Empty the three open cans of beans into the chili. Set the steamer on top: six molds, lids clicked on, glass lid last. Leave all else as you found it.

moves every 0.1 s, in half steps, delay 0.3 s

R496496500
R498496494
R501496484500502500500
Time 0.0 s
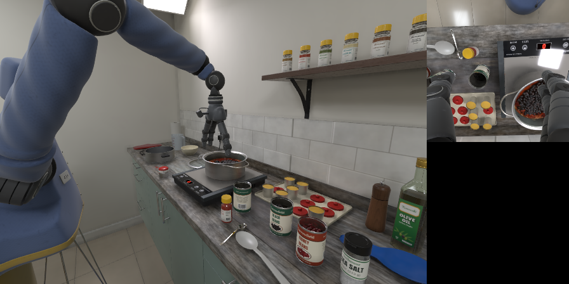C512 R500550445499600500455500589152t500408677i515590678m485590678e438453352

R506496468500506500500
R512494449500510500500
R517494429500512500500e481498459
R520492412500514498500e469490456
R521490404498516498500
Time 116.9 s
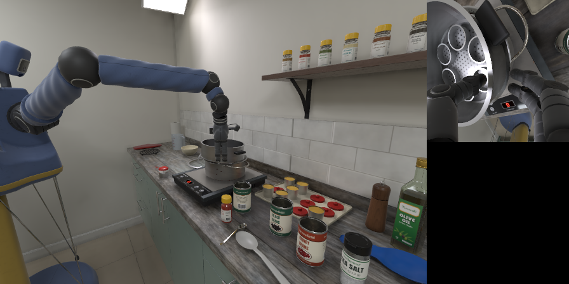C512 R506566474503592539495540408040t500468676i515531678m485531678e393473411

hold
hold
Rt500505500i500496500m500495500
hold
Rt500505500i500496500m500495500
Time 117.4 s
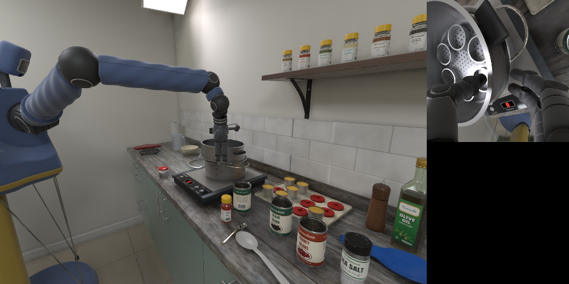C512 R506566474503592539495539408040t500468676i515531678m485531678e393473411

Rt500505500i500496500m500495500
Rt500505500i500496500m500495500
Rt500505500i500496500m500495500
Rt500505500i500496500m500495500
Rt500504500i500496500m500495500
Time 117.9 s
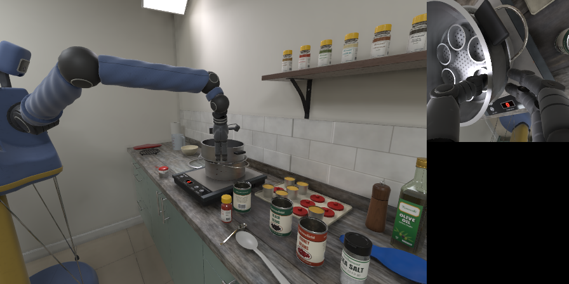C512 R506566474503592539495539408027t500475676i515526678m485524678e393473411

Rt500504500i500496500m500495500
Rt500504500i500496500m500494500
Rt500504500i500496500m500494500
Rt500504500i500496500m500494499
Rt500504500i500496500m500499499
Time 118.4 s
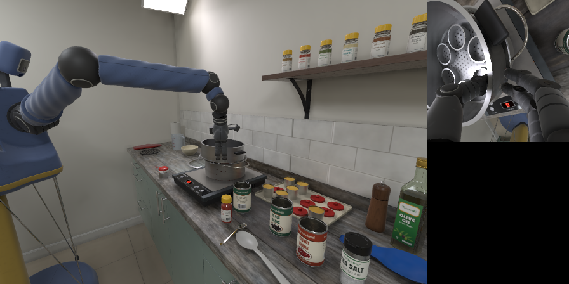C512 R506566474503592539495539408013t500482676i515520678m485516678e393473411

Rt500504500i500496500
Rt500504500i500496500
Rt500499500i500499500
Rt500512494i500490496m500489496
Rt500526485i500479490m500479490
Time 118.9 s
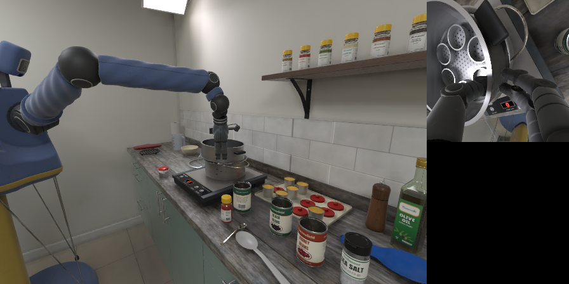C512 R506566474503592539495539408004t500488677i515515678m485513678e393472411

Rt500534478i500471485m500472486
hold
hold
hold
hold
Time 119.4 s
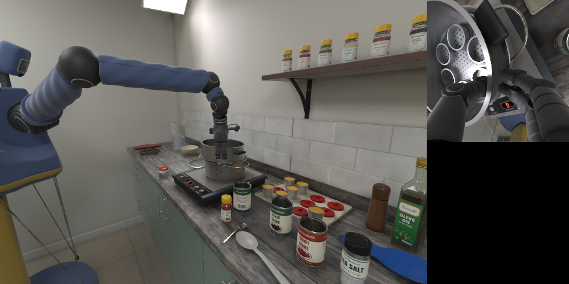C512 R506566474503592539495539408000t500491675i515513677m485511677e393472411

hold
hold
R496492500
R500488498
R504486498
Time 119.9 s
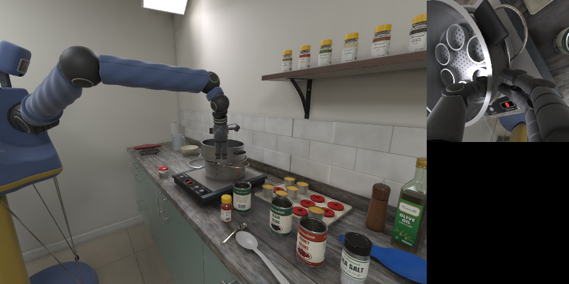C512 R506566474503592538495538408000t500491675i515513677m485511677e393472411

R506488498
R510492497
R512490495
R508494497
R504498498506500498500
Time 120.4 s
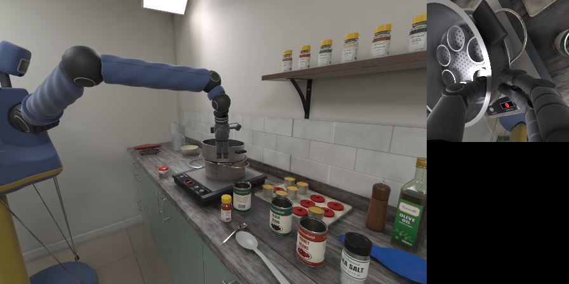C512 R507565474502592538495538408000t500490675i515512677m485511677e394471413

R500498498
R498496498
hold
hold
hold
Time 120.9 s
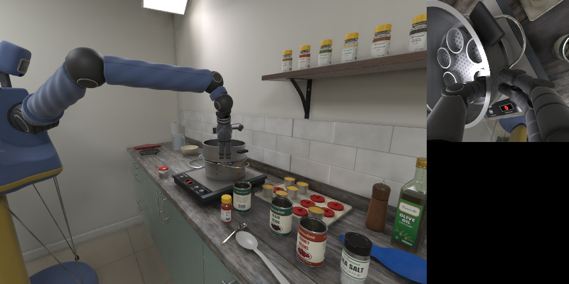C512 R510566473503592539496539408000t500490675i515511677m485511677e395472414

hold
hold
R496494498
hold
hold
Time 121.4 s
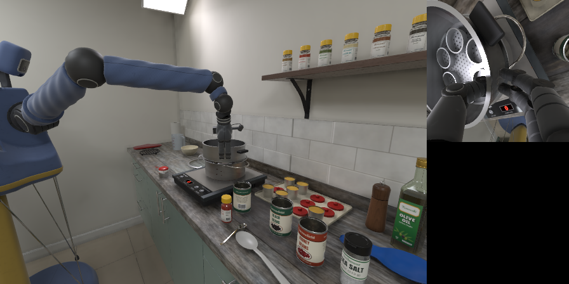C512 R510566474503592539496539408000t500490675i515511677m485511677e395472414

hold
hold
hold
hold
R496492498
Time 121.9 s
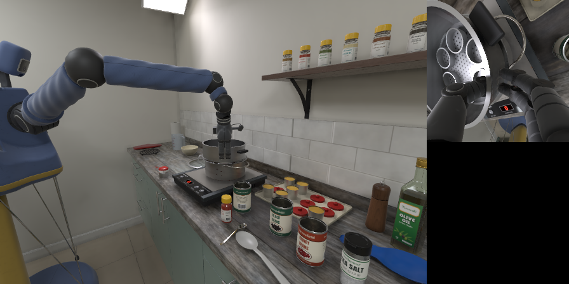C512 R510566473503592539496539408000t500490675i515511677m485511677e395472414

R496490500
R500488500
R504486500
R506492500
R504496500
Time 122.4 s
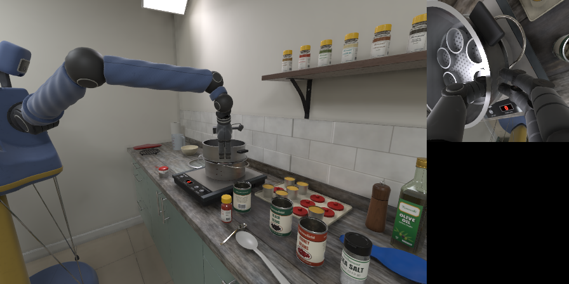C512 R510566474503592539496539408000t500490675i515511677m485511677e395472414

R502500498
R498498498
R494496500504502502500
R494494500
hold
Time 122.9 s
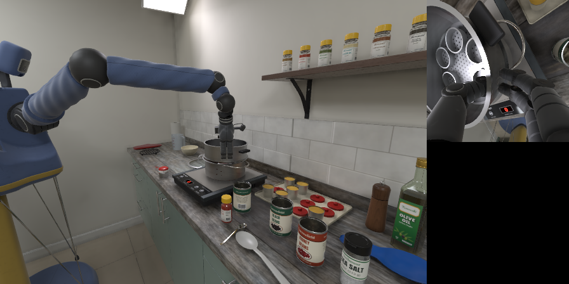C512 R512566473503592539496539408000t500490675i515511677m485511677e397472416

Ri500475487m500473486
hold
hold
hold
hold
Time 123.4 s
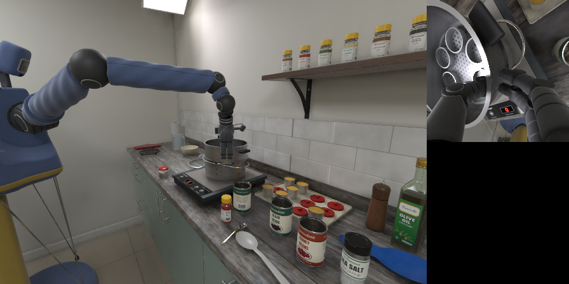C512 R512566473503592539495539408000t500490675i515511677m485511677e397473416

hold
hold
hold
hold
hold
